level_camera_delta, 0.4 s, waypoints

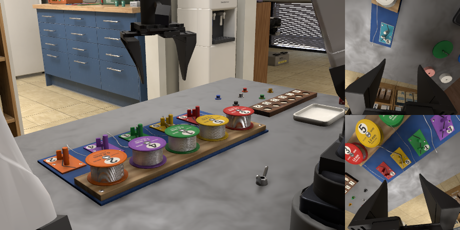R -20 156 700, 0 100 0, -97 0 -26, 75. L -328 136 357, -3 100 4, -64 1 -77, 75. Camera 256, -1 31 95, 100 2 0

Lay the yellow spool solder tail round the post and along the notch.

done
